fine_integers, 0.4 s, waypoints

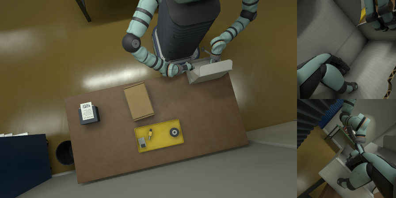R 408 -104 771, 0 31 -95, -2 95 31, 16, tips 13 24 104, 18 53 105, 4 53 105. L 453 32 743, 16 -4 -99, -96 22 -16, 34, tips 13 -16 105, 17 -62 105, 3 -63 105. Base. Camera 706 -438 1975, -13 3 -99, 22 97 0
40816,-10416,77141,312,-31009,-4940,1630,1289,2436,10427,1770,5330,10528,372,5322,10525,45263,3168,74344,-18924,23734,-1943,3387,1274,-1610,10456,1741,-6229,10486,331,-6285,10515,0,0,0

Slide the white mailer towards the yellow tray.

40801,-10453,77106,304,-31014,-4929,437,1297,3035,10428,1770,4587,10536,373,4569,10536,45349,3374,74305,-18797,23686,-2063,3368,1275,-1575,10449,1742,-6185,10487,293,-6256,10543,5,-7,-1
